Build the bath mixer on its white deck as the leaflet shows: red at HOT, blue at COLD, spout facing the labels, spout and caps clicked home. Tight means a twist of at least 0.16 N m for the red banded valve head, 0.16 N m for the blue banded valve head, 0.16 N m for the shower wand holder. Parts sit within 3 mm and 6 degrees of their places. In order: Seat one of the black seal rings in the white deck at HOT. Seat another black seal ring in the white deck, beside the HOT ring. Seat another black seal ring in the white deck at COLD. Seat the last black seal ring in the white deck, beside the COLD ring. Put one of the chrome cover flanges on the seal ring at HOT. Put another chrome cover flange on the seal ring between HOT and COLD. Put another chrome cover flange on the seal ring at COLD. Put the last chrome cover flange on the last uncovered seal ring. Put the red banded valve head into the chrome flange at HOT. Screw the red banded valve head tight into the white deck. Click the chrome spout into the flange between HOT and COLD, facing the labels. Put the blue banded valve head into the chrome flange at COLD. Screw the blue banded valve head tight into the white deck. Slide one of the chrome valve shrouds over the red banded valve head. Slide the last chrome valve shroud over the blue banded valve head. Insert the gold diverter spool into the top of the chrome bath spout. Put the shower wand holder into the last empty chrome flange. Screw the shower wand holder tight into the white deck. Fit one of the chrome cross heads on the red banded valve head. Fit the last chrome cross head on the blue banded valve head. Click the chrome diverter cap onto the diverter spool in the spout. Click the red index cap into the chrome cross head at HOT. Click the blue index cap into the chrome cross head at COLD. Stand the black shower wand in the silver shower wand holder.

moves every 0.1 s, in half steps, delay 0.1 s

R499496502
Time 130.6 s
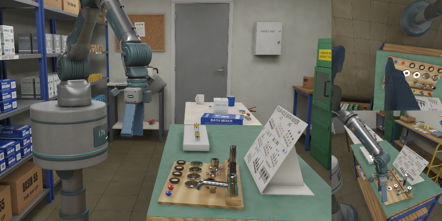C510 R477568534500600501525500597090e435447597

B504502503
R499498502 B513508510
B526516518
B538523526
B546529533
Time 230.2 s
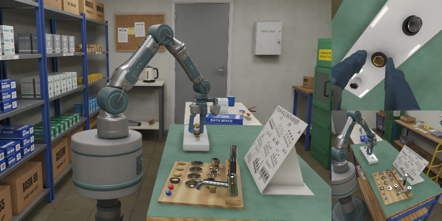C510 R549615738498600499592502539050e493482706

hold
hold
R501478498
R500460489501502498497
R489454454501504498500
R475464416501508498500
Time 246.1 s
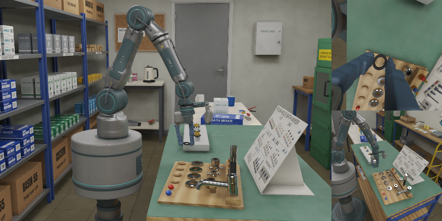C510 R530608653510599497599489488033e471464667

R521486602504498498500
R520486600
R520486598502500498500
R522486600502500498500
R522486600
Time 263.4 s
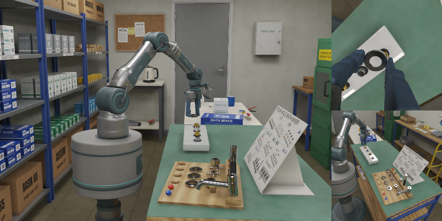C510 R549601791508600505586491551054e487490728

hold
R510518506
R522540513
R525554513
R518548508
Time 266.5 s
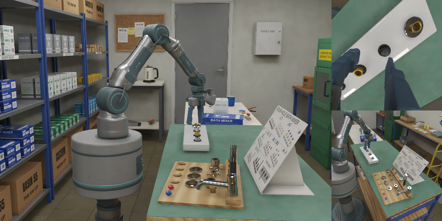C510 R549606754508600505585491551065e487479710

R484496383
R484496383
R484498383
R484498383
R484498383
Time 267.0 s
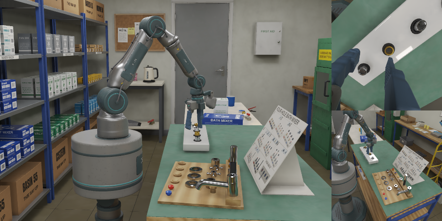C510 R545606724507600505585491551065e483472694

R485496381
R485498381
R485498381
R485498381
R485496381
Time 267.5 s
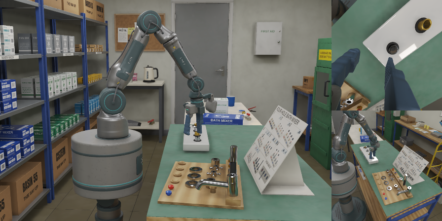C510 R542606693507600506585491551065e479468680

R485498381
R485498381
R485498381
R484498383
R484498383
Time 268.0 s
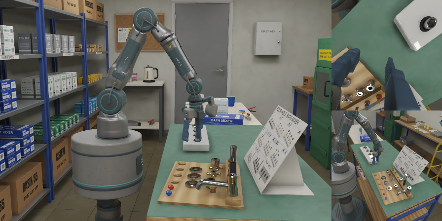C510 R538606663507600506585490551065e477467667

R485500381
R485502381
R484506383
R484510383
R486516387
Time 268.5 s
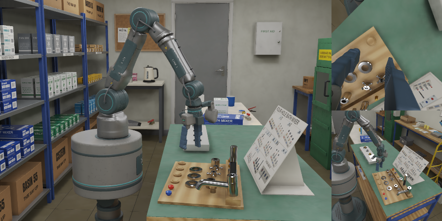C510 R534608633508600506585490551065e477469654

R487520397
R489518421
R493512449
R497504477
R500500493
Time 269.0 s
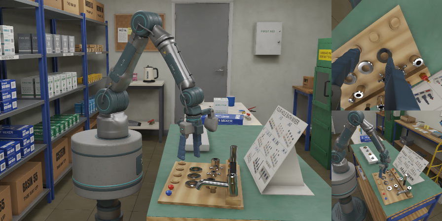C510 R532612615507600506585491551065e479473644

hold
hold
hold
R499498502498500499500
R505508508
R520524517
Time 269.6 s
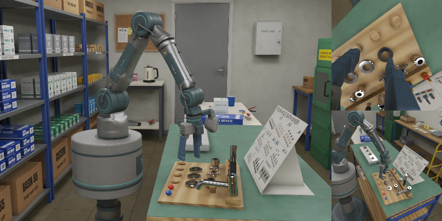C510 R532612614508600505585491551065e480473644

R531542523
R531554523
R520552517
R507540509
R498522503
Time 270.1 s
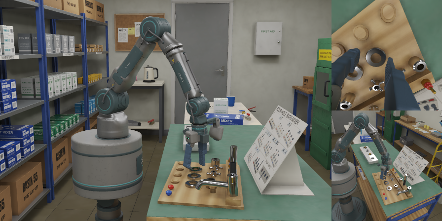C510 R539624619507600505585491551065e491480641

R494508499
R494502499
hold
hold
R499496502498500499460
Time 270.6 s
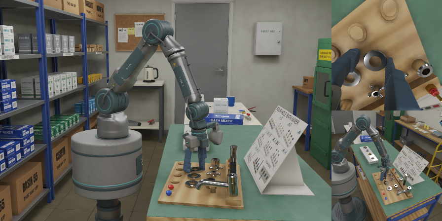C510 R538627619508600505585491551065e491481640

R499496502498500499460
R499496502500500500460
R499498502500500500460
R497498501500500500490
R496498502500500500490
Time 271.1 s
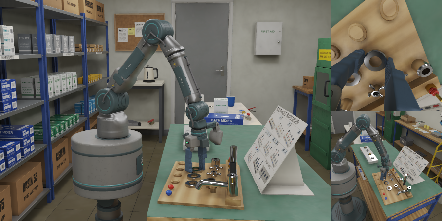C510 R538627619508600504585491551054e491481640

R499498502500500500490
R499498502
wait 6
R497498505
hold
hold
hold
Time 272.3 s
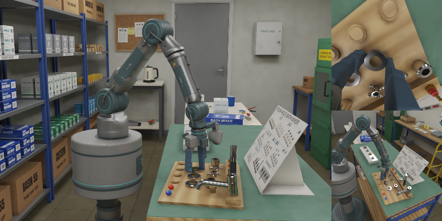C510 R538627619508600504585491551054e491481640

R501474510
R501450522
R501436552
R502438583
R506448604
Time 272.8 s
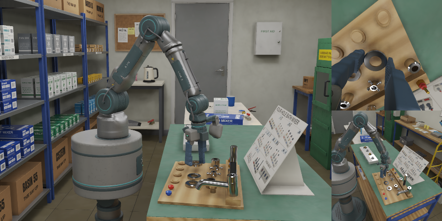C510 R538617626508600504586491551055e485474650

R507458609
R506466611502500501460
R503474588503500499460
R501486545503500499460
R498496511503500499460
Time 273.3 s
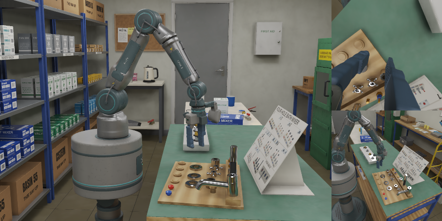C510 R540608651508600503586491551037e480468662

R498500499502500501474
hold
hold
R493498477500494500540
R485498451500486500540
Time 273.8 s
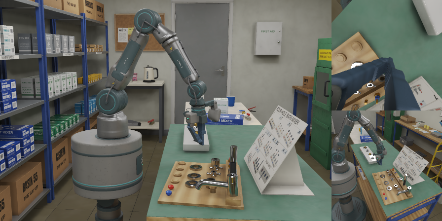C510 R540608651507600504585492551000e480469662

R477498423500478500540
R474500409500474500540
R473506404500474500532
R475510413500478500500
R482514436500486500500
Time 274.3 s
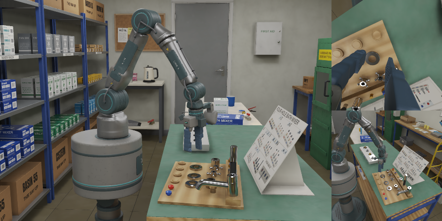C510 R535609630507600507573491568065e479470650

R489514462497492500500
R493510484
hold
hold
hold
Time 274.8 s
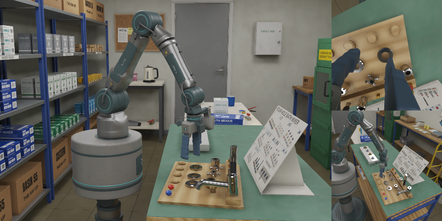C510 R533612622506600506569491571064e480472647

R511516514
R522534526
R526550530
R524554524
R512546516
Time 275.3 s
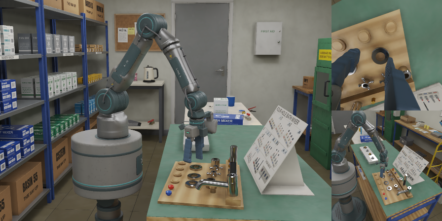C510 R537620627506600506569492572064e489477646

R503532506
R494516500
R493504498
R496498499
hold
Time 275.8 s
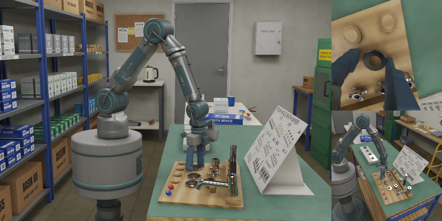C510 R538627627506600506569491571064e492480644

hold
R499498501500500500460
R499498501500500500460
R499498501500500500460
R500498503500500500490
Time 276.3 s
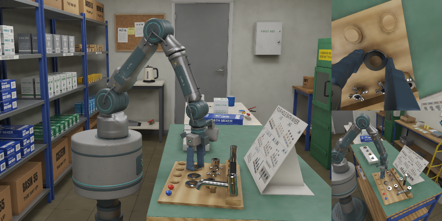C510 R538627627506600506569491571054e492480644

R499498504500500500490
R497498503500500500490
hold
R499498501
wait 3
R498474510
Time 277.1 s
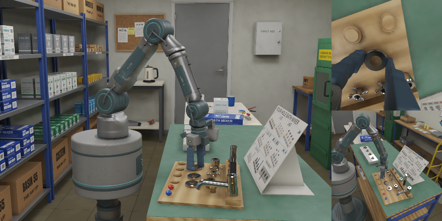C510 R538627627506600506569491571054e492480644

R500448523
R502434554
R505436585
R507446605
R507454610
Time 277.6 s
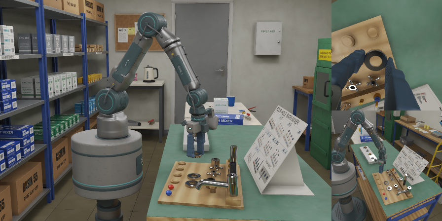C510 R539613643506600505570492571054e483471657

R504462613
R506464615
R506466615
R507468616
R507474616
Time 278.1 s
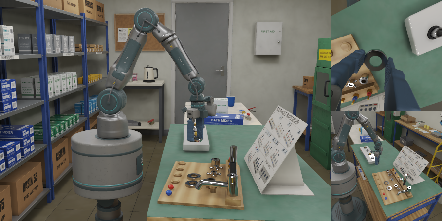C510 R541604672506600505570492571054e477467672

R507478616
R506484617
R507488619504500499500
R507494619
R507496619
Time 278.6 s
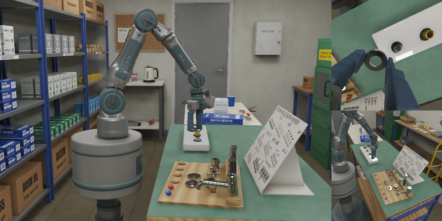C510 R543601702506600505570492571054e476467683

R507498619
R506500617
R506498617
R506498617
R506498617
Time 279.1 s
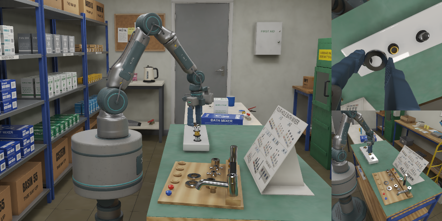C510 R545601733506600505570492571054e480471697

R507500616
R507498613
R506498603
R503498581
R502498554
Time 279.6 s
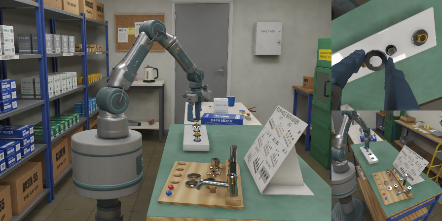C510 R546601761506600505570492571054e484478711

R501498524
R500498506
hold
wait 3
R499496496
R497496494
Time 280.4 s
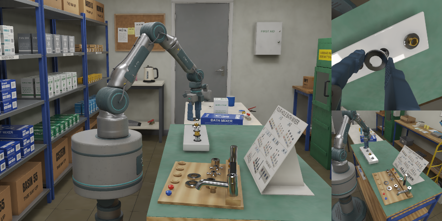C510 R547601764507600506570491571054e484479712

hold
hold
hold
R508520509
R518542519
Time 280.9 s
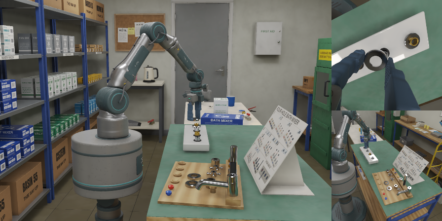C510 R547602764507600506570491571054e485480713

R520554520
R514546517
R504530507
R500518500
R497518497
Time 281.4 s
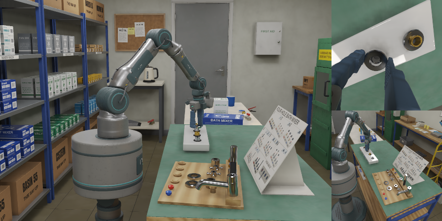C510 R551613768507600506570491571054e491487718

R497524497
R499522499
R499514499
R499504499
R499500499
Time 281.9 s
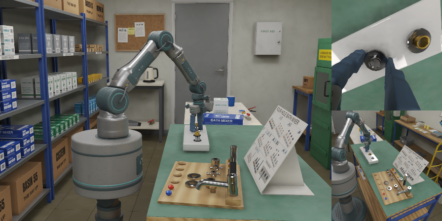C510 R551618768507600506570491571054e493489720

R499500499501498501500
hold
hold
R499500499501500499510
R499500499501500499507
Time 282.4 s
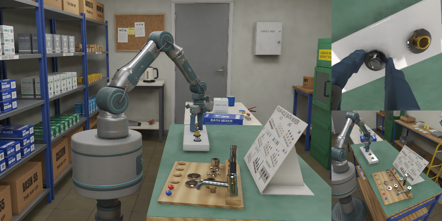C510 R551618768506600506569491572055e493489720

R497500497
R497496497500500500500
hold
hold
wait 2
R500480500
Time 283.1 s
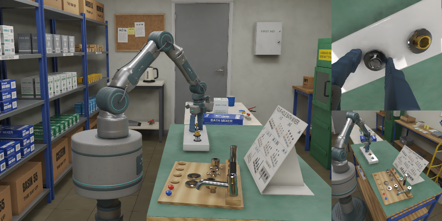C510 R551618768506600506569491572061e493489720

R500460497500500500503
R496444479
R492444452500502500500
R489458419
R487478398500502500500
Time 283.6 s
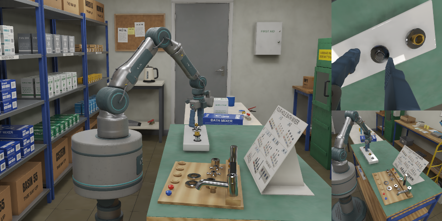C510 R550608762506600506570491571064e488481712

R484490387500502500500
R484494387500504500500
R483496387
R484498386497504500500
R483498386
